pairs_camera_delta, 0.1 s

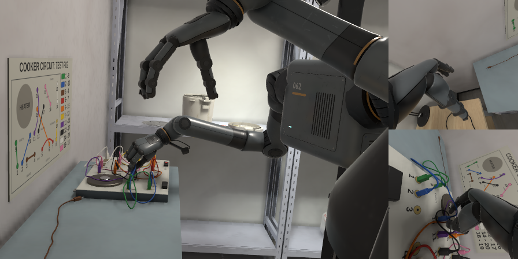R -219 132 1408, -59 75 30, -56 -12 -82, 7, tips 17 30 124, 25 63 125, 6 44 75, -13 40 66. L -24 -65 664, -8 98 17, 93 1 37, 96, tips 17 13 122, 29 -106 123, 6 -107 125, -18 -107 121. Base. Camera 468, 8 -98 -17

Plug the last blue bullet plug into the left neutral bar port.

R: position x=-1 y=+7 z=+1 rotation rx=-0.1 ry=+0.0 rz=-0.1 grip=-1 thumb thumb_x=+1 thumb_y=+0 thumb_z=+0 index index_x=+0 index_y=+1 index_z=+0 middle middle_x=+0 middle_y=+0 middle_z=+0 ring ring_x=+0 ring_y=+0 ring_z=+0 | L: position x=+0 y=+0 z=+0 | base forward=+0 left=+0 turn_left=+0.0
